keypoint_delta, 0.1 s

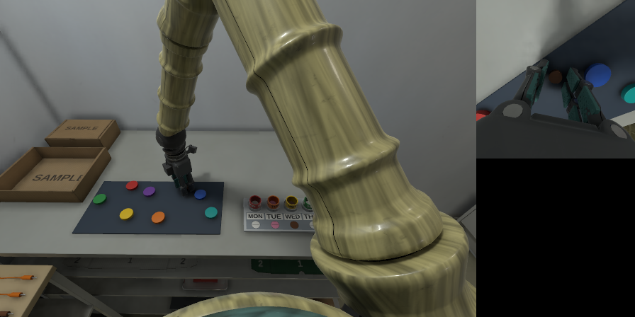R -198 611 523, 0 100 1, 64 0 -77, 37. Base. Head -24 42. Camera 639, 0 67 74, 100 0 0

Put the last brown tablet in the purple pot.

R500500500512500485488500515 B500500500 E501500
